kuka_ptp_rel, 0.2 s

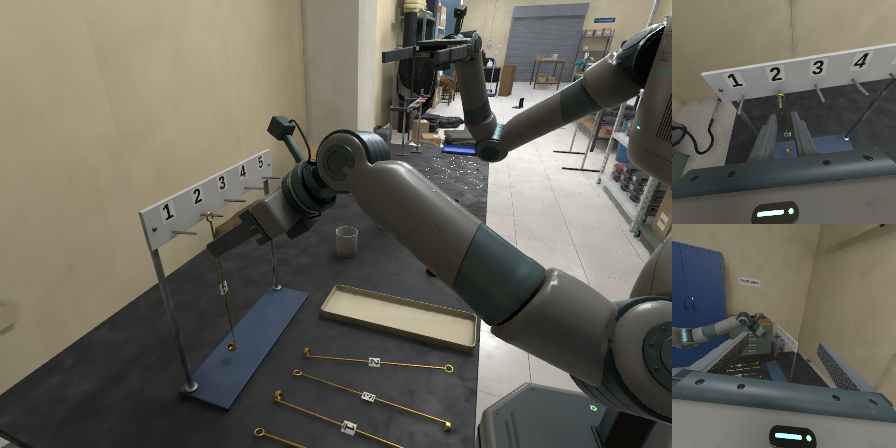R joints 41 30 -8 126 -100 65 -4, 601 -102 501, 47 88 -7, 88 -48 -1, 128. L joints 43 40 -23 93 -142 65 17, 829 387 256, 81 -9 -58, -10 -99 1, 27. Torso joints 829. Camera 530 814 528, 24 -86 -44, -97 -26 -1

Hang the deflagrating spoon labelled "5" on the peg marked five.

L: PTP_REL {A1 0.55, A2 -0.66, A3 -0.38, A4 -1.80, A5 -0.03, A6 -1.17, A7 -1.01}
